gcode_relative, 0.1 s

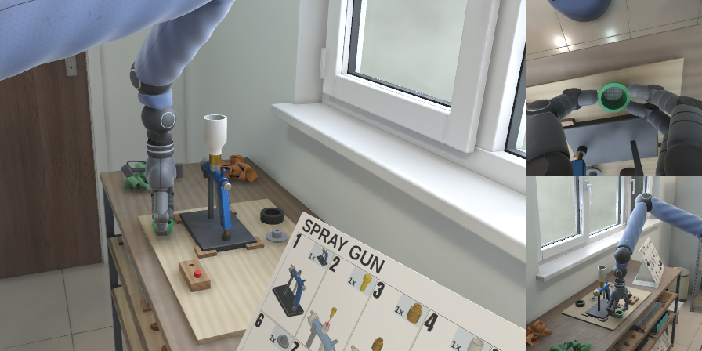R 641 13 37, 0 0 -100, 45 89 0, 43, tips 0 -36 160, 15 30 160, -15 31 160. Camera 152 -1059 603, 55 76 -35, 82 -58 3

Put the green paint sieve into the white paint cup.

G91 G1 X0.0 Y-0.3 Z10.9 A0.5 B-0.1 C1.0 S28.6
